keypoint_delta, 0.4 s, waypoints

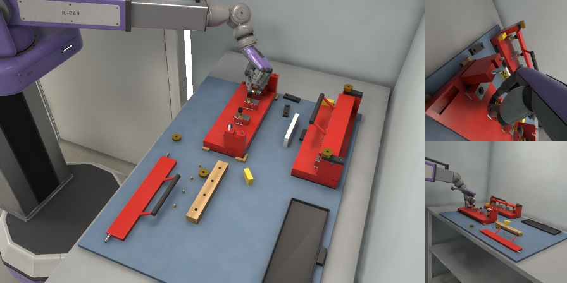R 132 745 1007, -25 90 -37, 89 6 -45, 0, tips 15 38 121, 16 63 122, 7 32 70, -8 28 64, -17 31 57. Base. Camera 820, 0 69 72, 100 0 0

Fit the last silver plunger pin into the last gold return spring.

R499464493498501504498501503t502511496i501490497m500500500r500500499l500500500 B500500500
